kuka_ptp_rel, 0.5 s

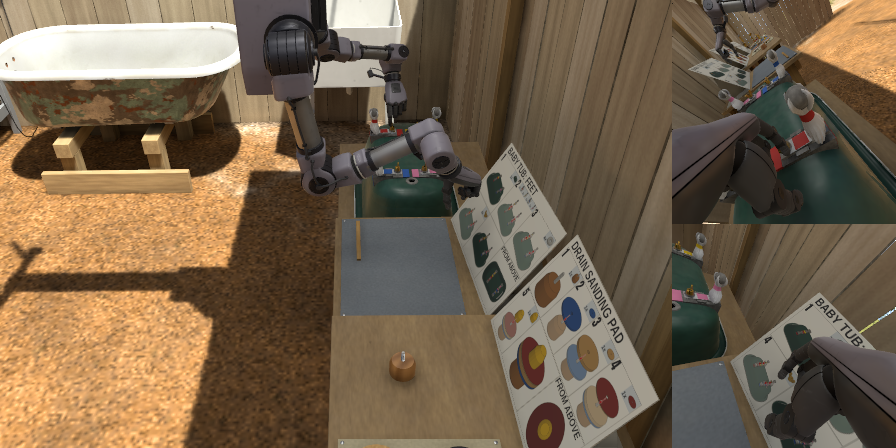R joints 3 -5 114 14 -86 -31, 465 -190 168, 0 0 -100, 84 54 0, 30, tips 15 15 124, 23 77 125, 5 43 74, -11 40 66, -27 38 59. L joints 10 44 59 81 -89 -111, 348 531 49, 1 0 -100, -9 100 0, 30, tips 15 -15 124, 23 -76 125, 5 -43 74, -11 -40 66, -27 -37 60. Torso joints 589. Base. Camera 140 -1526 1111, -1 80 -60, 100 -1 -3

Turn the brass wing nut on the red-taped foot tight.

R: PTP_REL {A1 -0.01, A2 0.14, A3 0.04, A4 0.10, A5 -0.02, A6 0.05}
L: PTP_REL {A1 4.77, A2 -2.52, A3 -3.83, A4 -3.84, A5 -1.29, A6 -0.60}
L: GRIP(29.0)
L: SET_index({index_x 0.4, index_y -0.9, index_z 1.1})
